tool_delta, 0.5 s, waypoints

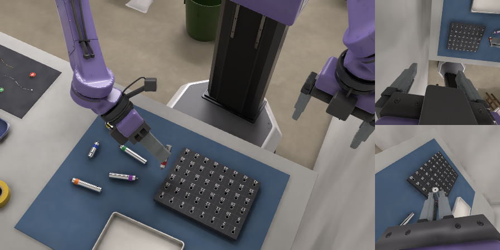R -9 819 451, 67 65 -36, 25 -66 -71, 12. L 270 593 391, 0 100 0, -86 0 51, 94. Camera 912, 5 84 54, 100 -6 0

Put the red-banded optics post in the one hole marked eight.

R460524523489514600489 L500500500
